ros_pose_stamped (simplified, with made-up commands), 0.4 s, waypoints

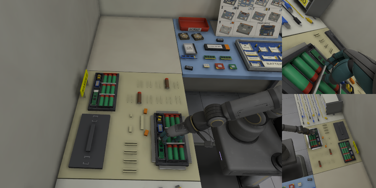R 427 111 832, 14 0 -99, 99 -1 14, 21, tips 11 23 105, 20 57 105, 6 56 106. Base. Camera 566 480 1558, -3 -64 -76, -100 0 4
pose: {position: {x: 0.4265, y: 0.1108, z: 0.8319}, orientation: {x: 0.707, y: 0.703, z: 0.048, w: 0.049}}
gripper: {position: 0.0208}
thumb: {thumb_x: 0.0115, thumb_y: 0.0232, thumb_z: 0.1045}
index: {index_x: 0.0198, index_y: 0.0567, index_z: 0.1050}
middle: {middle_x: 0.0059, middle_y: 0.0565, middle_z: 0.1056}
base: {forward: 0.0000, left: 0.0000, turn_left: 0.000}

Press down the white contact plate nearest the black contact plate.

pose: {position: {x: 0.4265, y: 0.1108, z: 0.8339}, orientation: {x: 0.707, y: 0.704, z: 0.049, w: 0.050}}
gripper: {position: 0.0237}
thumb: {thumb_x: 0.0154, thumb_y: 0.0202, thumb_z: 0.1046}
index: {index_x: 0.0197, index_y: 0.0566, index_z: 0.1050}
middle: {middle_x: 0.0058, middle_y: 0.0565, middle_z: 0.1055}
base: {forward: 0.0003, left: 0.0004, turn_left: 0.000}
